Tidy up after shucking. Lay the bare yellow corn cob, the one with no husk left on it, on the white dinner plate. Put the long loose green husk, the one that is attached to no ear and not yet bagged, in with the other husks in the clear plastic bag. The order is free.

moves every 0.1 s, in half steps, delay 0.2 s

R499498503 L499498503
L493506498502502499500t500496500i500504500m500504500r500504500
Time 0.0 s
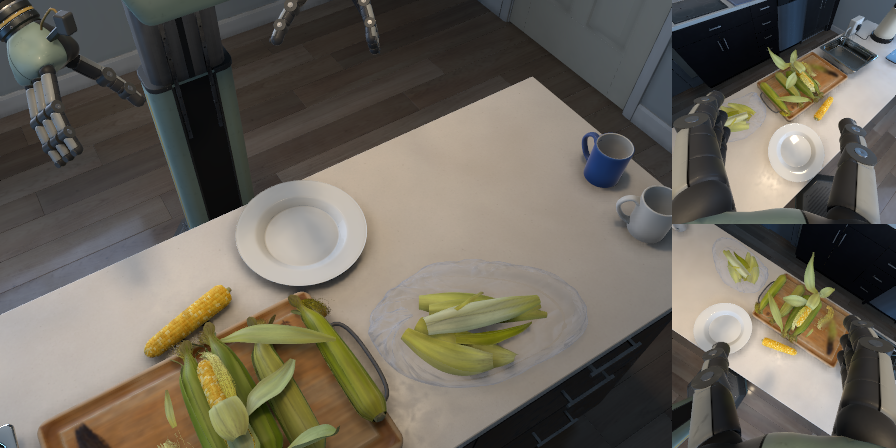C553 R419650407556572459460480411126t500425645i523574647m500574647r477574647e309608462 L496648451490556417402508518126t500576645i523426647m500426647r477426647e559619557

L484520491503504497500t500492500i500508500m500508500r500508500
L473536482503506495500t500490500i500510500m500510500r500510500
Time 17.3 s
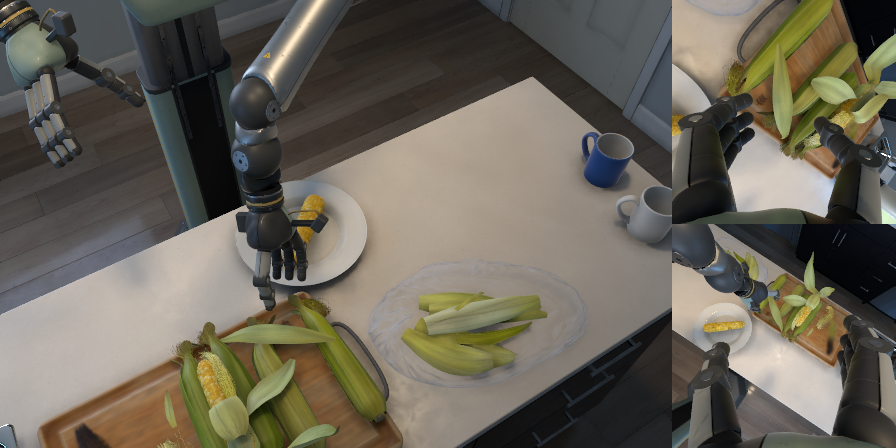C553 R419650407556572459460480411126t500425645i523574647m500574647r477574647e309607462 L475726386510589455477458412071t500545645i523456647m500456647r477457647e501644483

L503514497498486507500
L502506499497492503500
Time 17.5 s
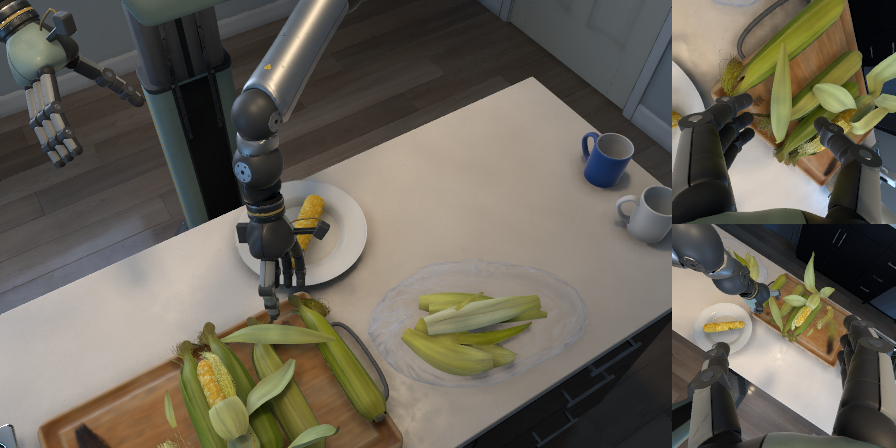C553 R419650407556572459460480411126t500425645i523574647m500574647r477574647e309607462 L475729385510589456486457411071t500545645i523456647m500456647r477457647e499646482

hold
L499498504500500500500
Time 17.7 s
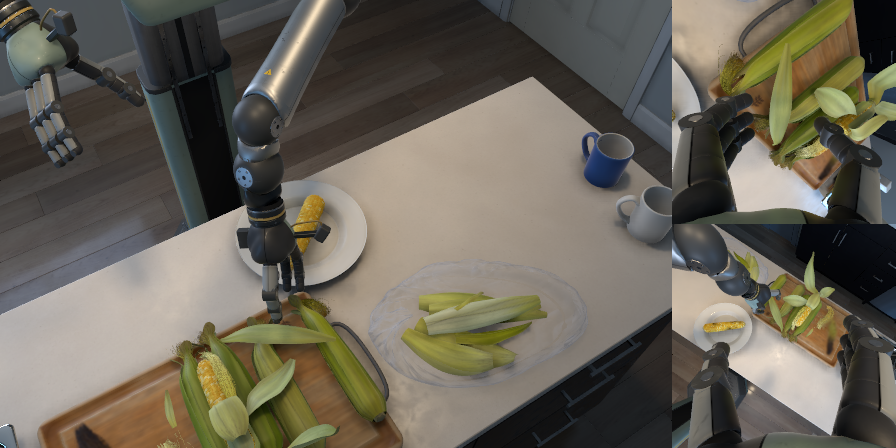C553 R419650407556572459460480411126t500425645i523574647m500574647r477574647e309607462 L476730384510589455489456411071t500545645i523456647m500456647r477457647e498647482

hold
hold
hold
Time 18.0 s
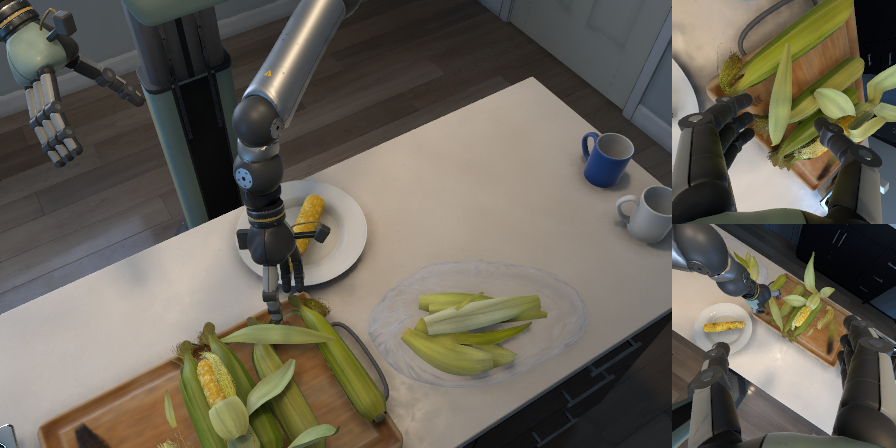C553 R419650407556572459460480411126t500425645i523574647m500574647r477574647e309607462 L475730384510589455489456411071t500545645i523456647m500456647r477457647e498647482

hold
L502496506
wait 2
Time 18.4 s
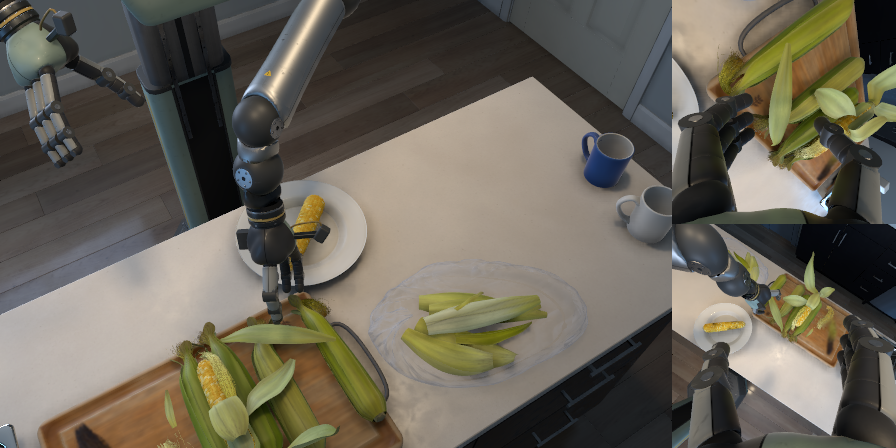C553 R419650407556572459460480411126t500425645i523574647m500574647r477574647e309607462 L475730384510589455489456411071t500545645i523456647m500456647r477457647e498647482

hold
L501514497t500496500i500503500m500504500r500504500
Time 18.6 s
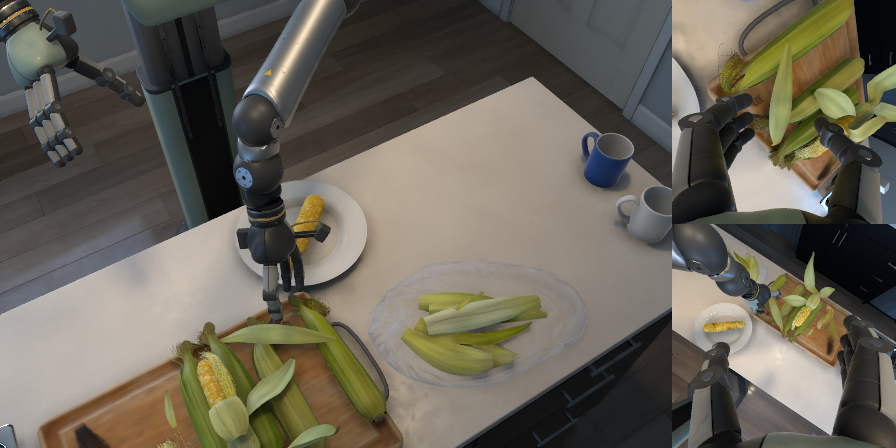C553 R419650407556572459460480411126t500425645i523574647m500574647r477574647e309607462 L476730384510589455489456411071t500545645i523456647m500456647r477457647e499647482

L501532491t500495500i500505500m500505500r500505500
L500544487500502500500t500495500m500505500r500505500
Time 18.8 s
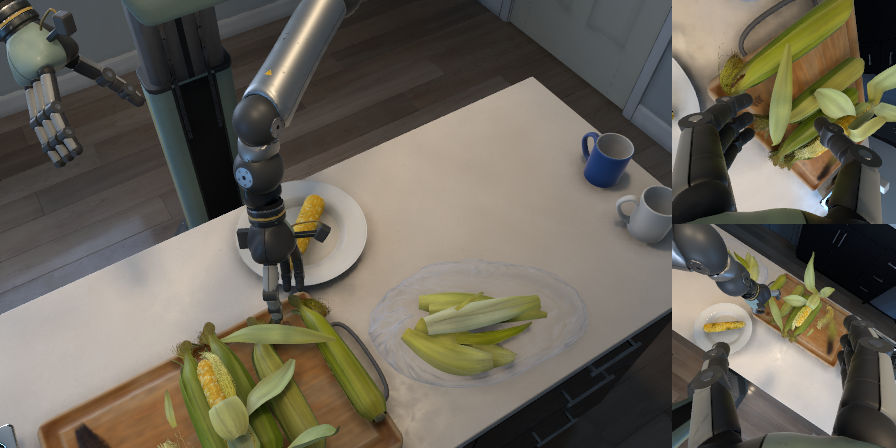C553 R419650407556572459460480411126t500425645i523574647m500574647r477574647e309607462 L476731384510589455489456411070t500545645i523457647m500457647r477457647e498648482

L501548483t500495500i500505500m500505500r500505500
L502546482t500495500i500505500m500505500r500505500
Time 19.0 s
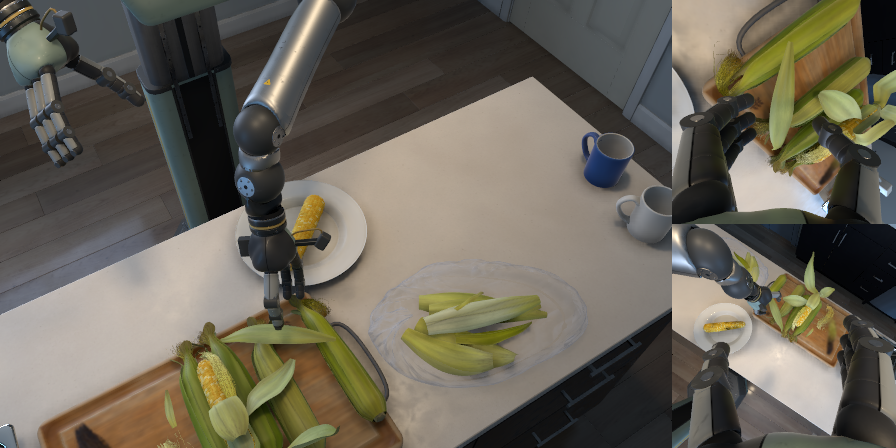C553 R419650407556572459460480411126t500425645i523574647m500574647r477574647e309607462 L476736382510589456489457411064t500542645i523460647m500460647r477460647e494651481

L504538486497500499500t500495500i500505500m500505500r500505500
L503526491t500495500i500505500m500505500r500505500
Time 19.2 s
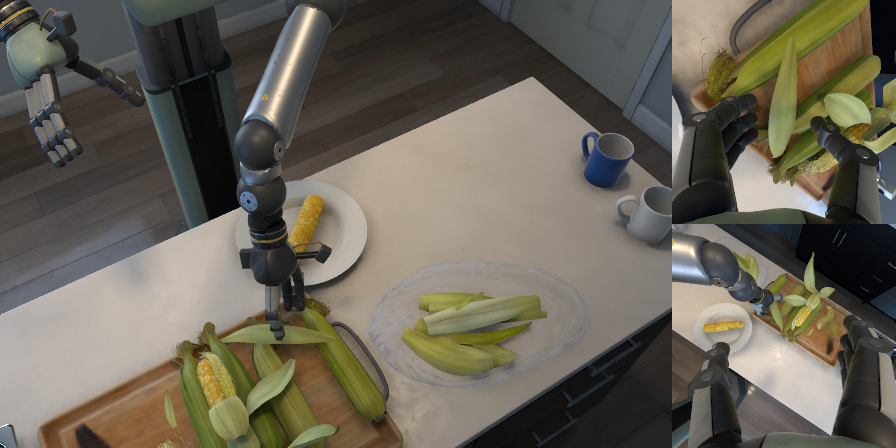C553 R419650407556572459460480411126t500425645i523574647m500574647r477574647e309607462 L476743379509589456489457411058t500539645i523463647m500464647r477464647e488656481

L503516495t500495500i500505500m500505500r500505500
Lt500495500i500505500m500505500r500505500
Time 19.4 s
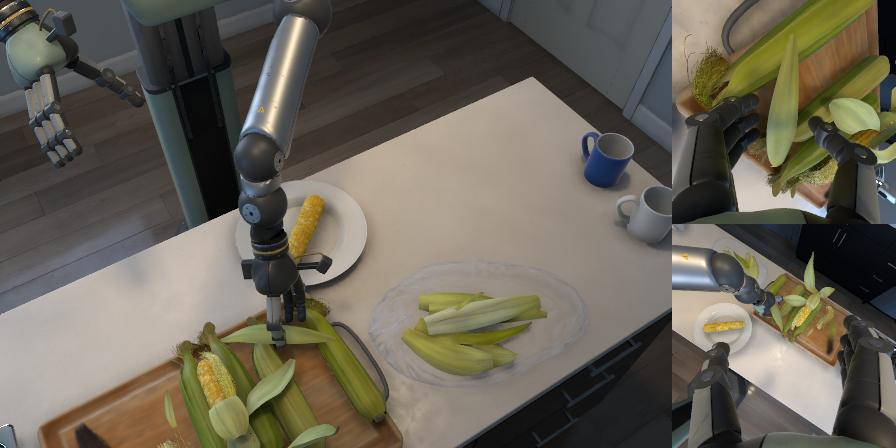C553 R419650407556572459460480411126t500425645i523574647m500574647r477574647e309607462 L476745378510589455489456411054t500537645i523465647m500465647r477466647e483659481

Lt500495500i500506500m500505500r500505500
L504498507t500495500i500506500m500505500r500505500
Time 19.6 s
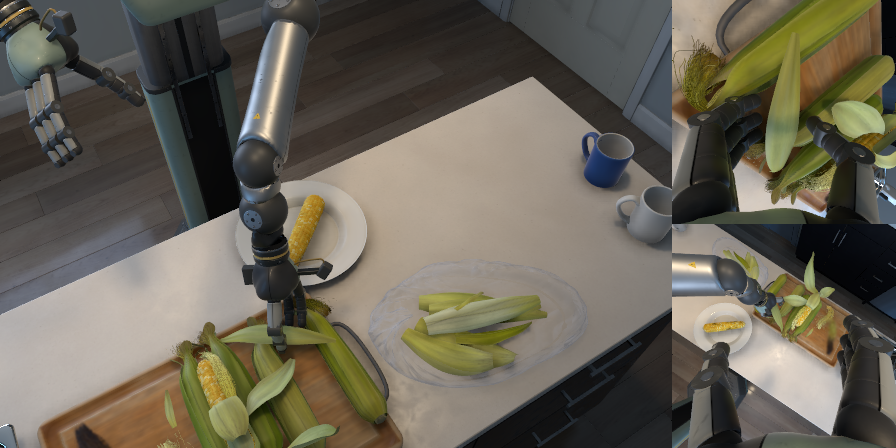C553 R419650407556572459460480411126t500425645i523574647m500574647r477574647e309607462 L476746377510589455489456411048t500534645i523467647m500468647r477468647e480660481

Lt500495500i500506500m500505500r500505500
Lt500495500i500506500m500505500r500505500
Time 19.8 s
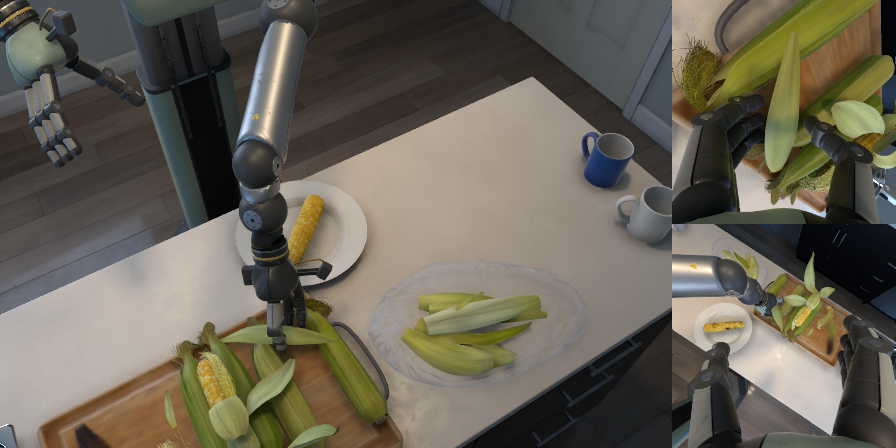C553 R419650407556572459460480411126t500425645i523574647m500574647r477574647e309607462 L476746377510589455489456411043t500532645i523471647m500471647r477471647e480660481

Lt500495500i500506500m500505500r500505500
Lt500495500i500506500m500505500r500505500
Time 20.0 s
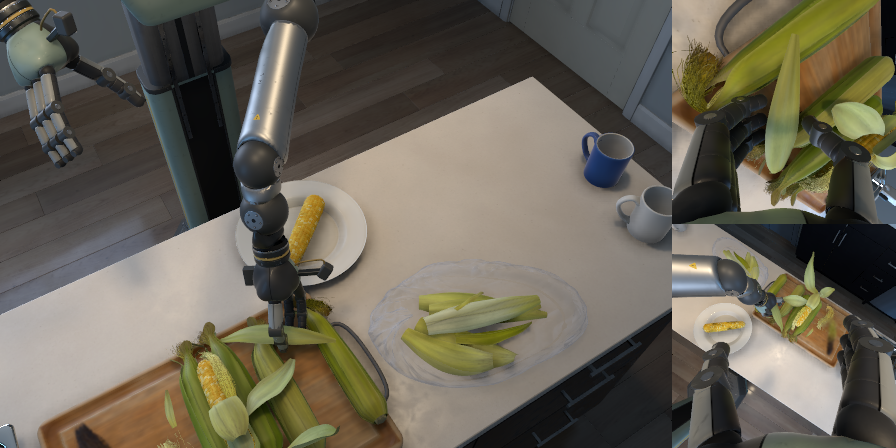C553 R419650407556572459460480411126t500425645i523574647m500574647r477574647e309607462 L476746377510589455489456411038t500529645i523474647m500474647r477474647e480660481

Lt500495500i500506500m500505500r500505500
Lt500495500i500506500m500505500r500505500
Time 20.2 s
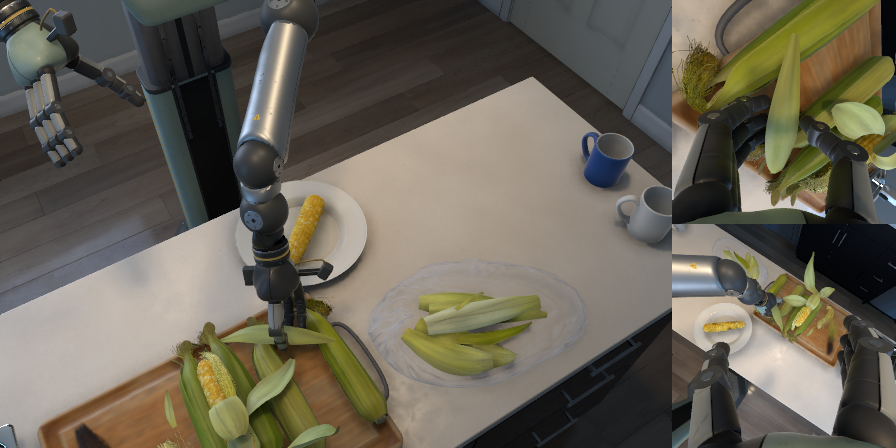C553 R419650407556572459460480411126t500425645i523574647m500574647r477574647e309607462 L476746377510589455489456411032t500526645i523478647m500477647r477477647e480660481

Lt500495500i500506500m500505500r500505500
Lt500495500i500506500m500505500r500505500
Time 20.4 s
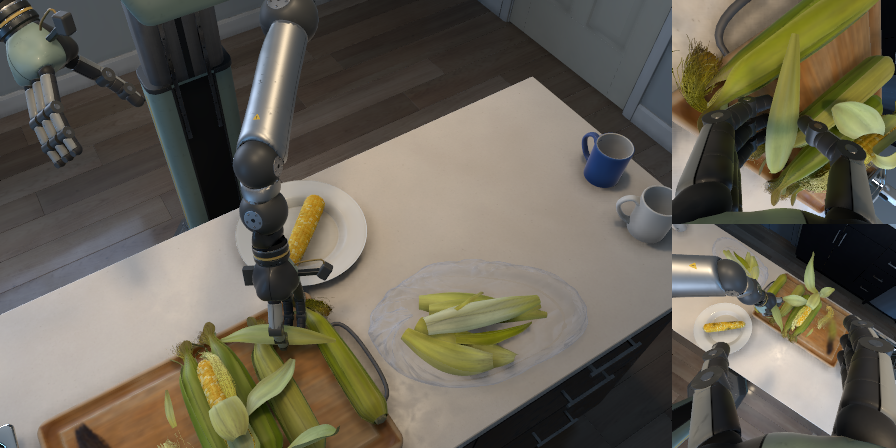C553 R419650407556572459460480411126t500425645i523574647m500574647r477574647e309607462 L476746377510589455489456411027t500524645i523481647m500479647r477480647e480660481

Lt500495500i500506500m500505500r500505500
Lt500495500i500506500m500505500r500505500
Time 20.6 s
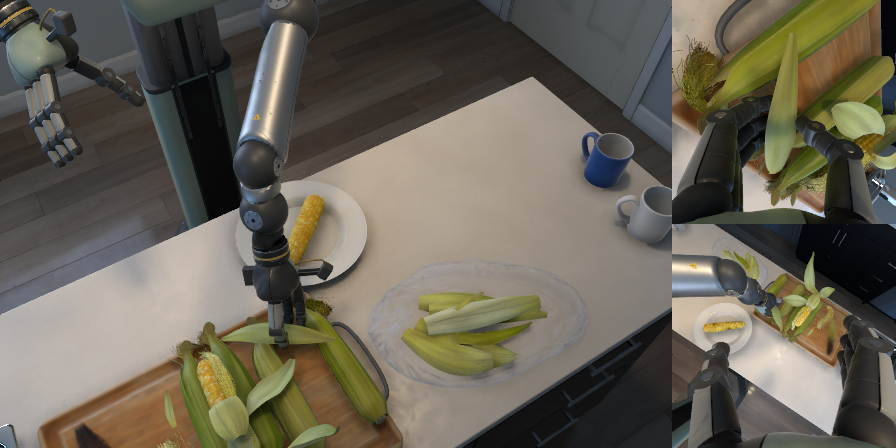C553 R419650407556572459460480411126t500425645i523574647m500574647r477574647e309607462 L476746377510589455489456411022t500521645i523484647m500482647r477482647e480660481

Lt500495500i500506500m500505500r500505500
Lt500495500i500506499m500505500r500505500
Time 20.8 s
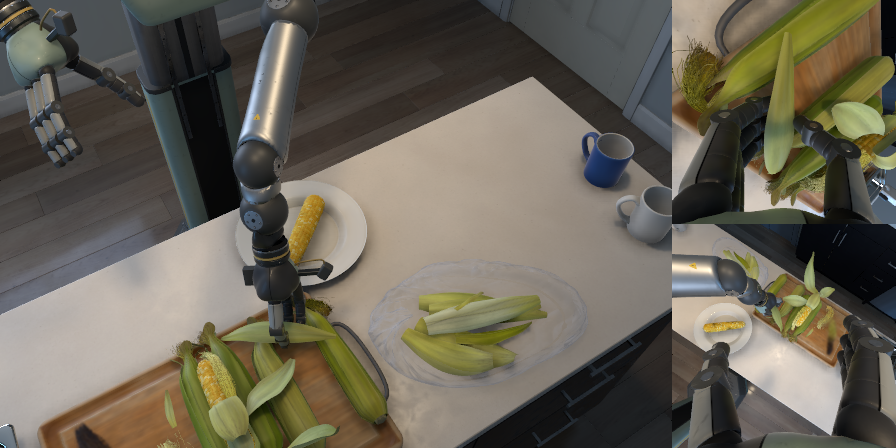C553 R419650407556572459460480411126t500425645i523574647m500574647r477574647e309607462 L476746377510589455489456411016t500519645i523487647m500485647r477485647e480660481

Lt500495500i500506499m500505500r500505500
Lt500495500i500506500m500505500r500505500
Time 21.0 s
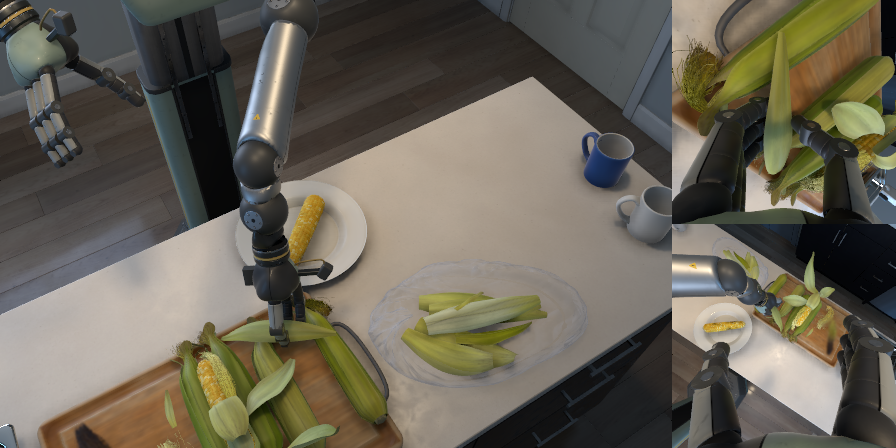C553 R419650407556572459460480411126t500425645i523574647m500574647r477574647e309607462 L476746377510589455489456411010t500515645i523492647m500488647r477489647e480660481

Lt500495500i500505500m500505500r500505500
Lt500495500i500505500m500505500r500505500
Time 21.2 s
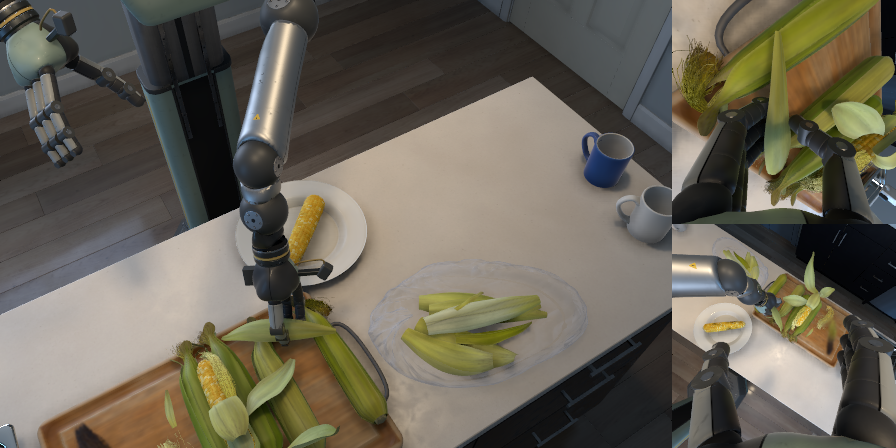C553 R419650407556572459460480411126t500425645i523574647m500574647r477574647e309607462 L476746377510589455489456411004t500513645i523495647m500491647r477491647e480660481

Lt500495500i500505500m500506500r500506500
Lt500495500m500506500r500506500
